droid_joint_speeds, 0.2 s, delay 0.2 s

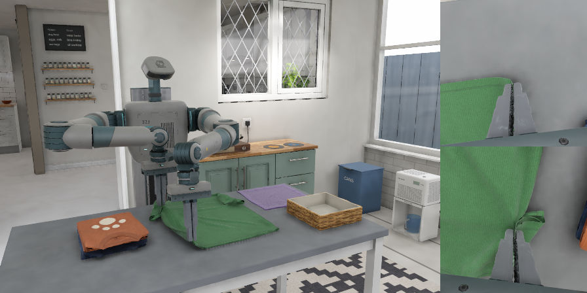R joints 92 25 -93 116 -90 87 -100, 504 -56 56, 0 -1 -100, 19 -98 0, 4. L joints 89 1 -92 46 84 -81 54, 805 -7 41, 16 -2 -99, 13 -99 4, 3. Torso joints 581. Base. Camera 1800 -228 517, -94 30 -19, 31 95 -1

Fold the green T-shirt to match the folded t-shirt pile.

[-0.10, 0.05, -0.05, 0.03, -0.13, -0.08, 0.00, 0.98, 0.00, 0.00, 0.00, 0.00, 0.00, 0.00, 0.00, 0.98, 0.000, 0.000, 0.000, 0.00]
